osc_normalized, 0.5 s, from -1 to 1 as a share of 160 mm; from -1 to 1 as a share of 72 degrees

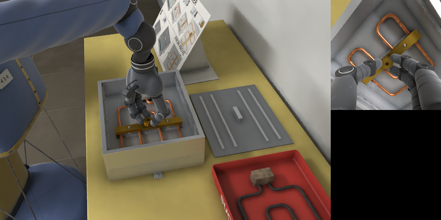R 643 -169 923, 0 0 -100, -86 51 0, 17, tips 0 -20 175, 15 19 178, -15 20 177. Camera 795 -887 1580, -11 75 -65, 99 10 -5

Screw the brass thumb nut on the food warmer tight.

[-0.013, -0.009, -0.001, -0.002, -0.002, -0.724, 0.97, 0.000, 0.000, 0.000, 0.000, 0.000, 0.000, 0.000, 0.000, 0.000]
